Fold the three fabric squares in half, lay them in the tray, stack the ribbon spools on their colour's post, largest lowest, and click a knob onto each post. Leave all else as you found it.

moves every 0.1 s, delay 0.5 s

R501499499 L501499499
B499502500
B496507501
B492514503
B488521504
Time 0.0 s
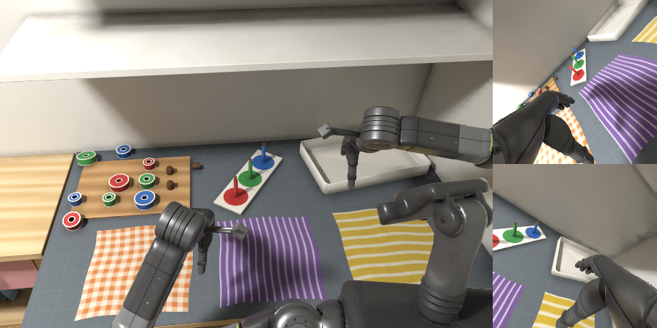C542 R563665431500600500508500600096t515488623i521606624m504606625r487607622l472604602e639631394 L478686387500600500492500400096t515512623i521394624m504394625r487393622l472396602e445691316

B485527506
B481534507
B477540508
B474546508
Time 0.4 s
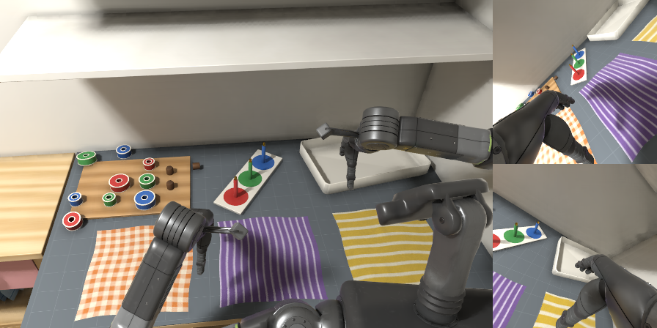C542 R560666430500600499507501600096t515488623i521606624m504606625r487607622l472604602e636631393 L475686385500600499493499400096t515512623i521394624m504394625r487393622l472396602e442691314

B471551510
B469555511
B466558512
B465561512
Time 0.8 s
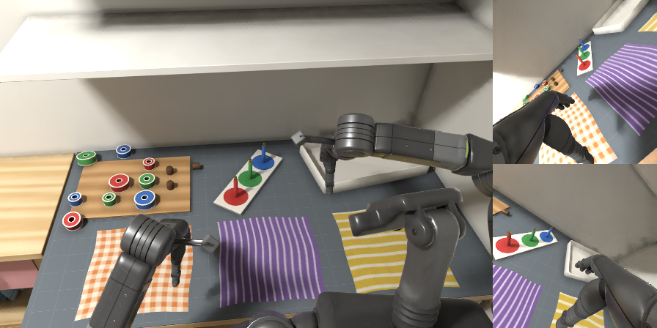C542 R544666423500600500505500600096t515488623i521606624m504606625r487607622l472604602e620631387 L460686377500600500495500400096t515512623i521394624m504394625r487393622l472396602e428691305

L502498499 B463564513
B463566513
B462566513
B462567513
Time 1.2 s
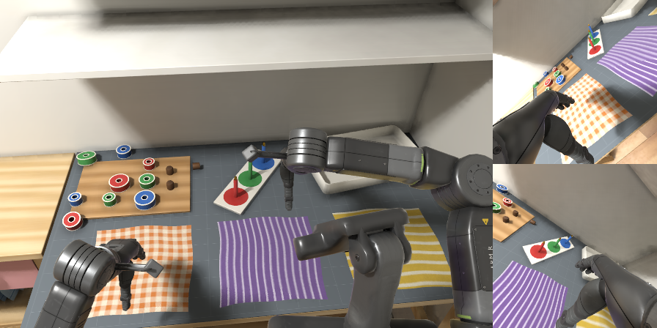C542 R517666410500600500502500600096t515488623i521606624m504606625r487607622l472604602e595631378 L435686362500600500498500400096t515512623i521394624m504394625r487393622l472396602e405691289

B462565513
B464563512
B465560512
B468557511
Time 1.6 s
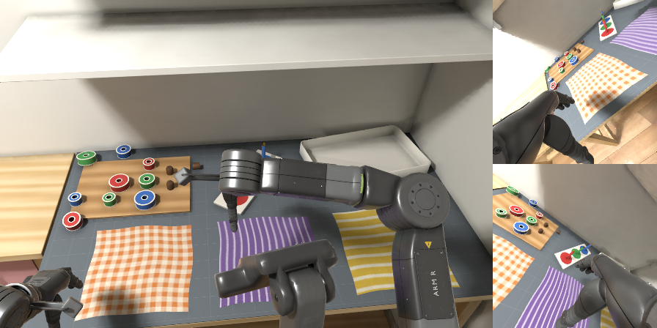C542 R486666395500600500499500600096t515488623i521606624m504606625r487607622l472604602e565631365 L405686343500600500501500400096t515512623i521394624m504394625r487393622l472396602e379691270

B470554511
B472550510
B474544509
B478538507
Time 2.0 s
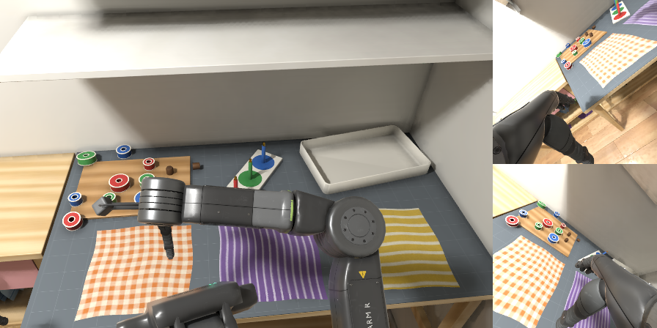C542 R456665378500600500495500600096t515488623i521606624m504606625r487607622l472604602e536631351 L377686324500600500505500400096t515512623i521394624m504394625r487393622l472396602e353691250

B481533506
B486526505
B489519504
B493512502
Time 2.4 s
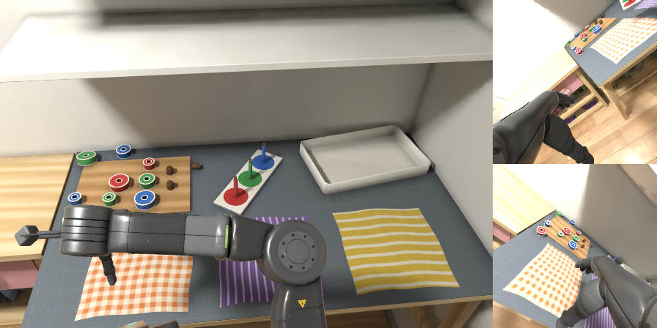C542 R432666364500600500492500600096t515488623i521606624m504606625r487607622l472604602e513631340 L355686308500600500508500400096t515512623i521394624m504394625r487393622l472396602e333691233

hold
hold
hold
hold
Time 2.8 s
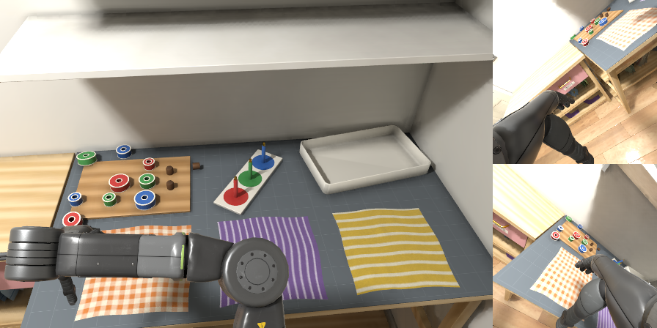C542 R419665356500600500491500600096t515488623i521606624m504606625r487607622l472604602e501631333 L343686299500600500509500400096t515512623i521394624m504394625r487393622l472396602e322691224

hold
hold
hold
hold
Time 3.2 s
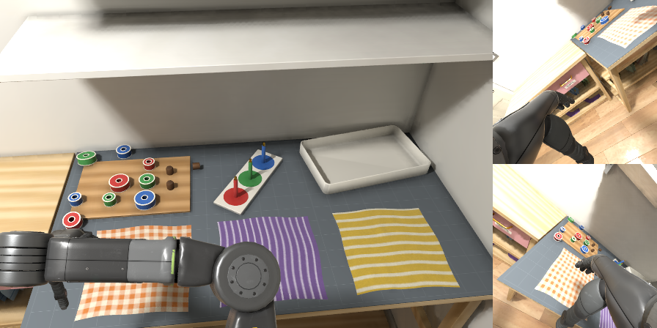C542 R419666356500600500491500600096t515488623i521606624m504606625r487607622l472604602e500631332 L342686298500600500509500400096t515512623i521394624m504394625r487393622l472396602e321691223

R507500506500499500500t500502501i500498501m500497500r500497500l500498501
R514500514t500508501i500492501m500492500r500492500l500494503
R523502526500498500500t500511501i500489501m500488500r500488500l500492504
R528504534500497500500t500512500i500488500m500488500r500488500
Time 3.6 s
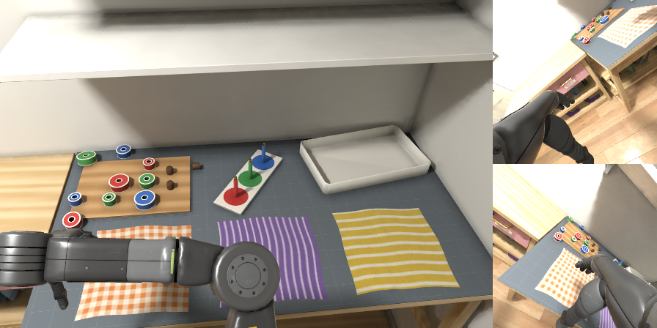C542 R418666356500600500491500600096t515488623i521606624m504606625r487607622l472604602e499631332 L342686298500600500509500400096t515512623i521394624m504394625r487393622l472396602e321691223

R531508538500496500500t500512500i500489500m500488500r500488500l501495502
R531510538500496501500t500512500i500489500m500488500r500488500l501492503
R530512538501497501500t500514500i500488500m500488500r500488500l500488502
R529514538501497500500t500512500i500489500m500488500r500489500l500485502
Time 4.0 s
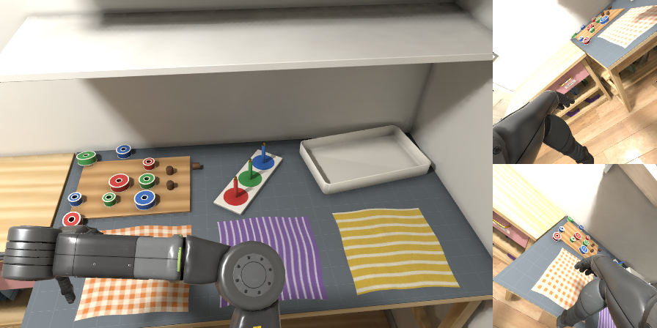C542 R422666361500600500489500599087t515496624i521597626m504598625r488598622l472599605e504632334 L342686298500600500509500400096t515512623i521394624m504394625r487393622l472396602e321691223

R528516538501497500500t500505500i500498500m500499500r500495500l500492500
R528519538500496500500t501518497i500491499m500496499r500496500l500494500
R526520537t500501500i500497500m500497500
R525522537500497500500t500507499i500494499m500495499l500498500
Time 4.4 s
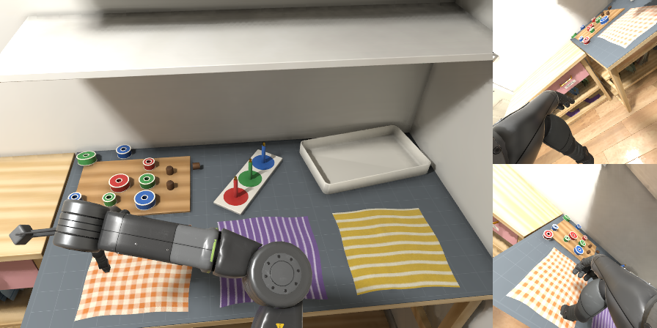C542 R434670375500600499484501599056t515511624i521582626m504582625r488582622l473588609e515638337 L342686298500600500509500400096t515512623i521394624m504394625r487393622l472396602e321691223

R524523537501497500500t499494501i500502500m500499500
R523524537501497500500
R521527536501497501500t500495501
R519530535
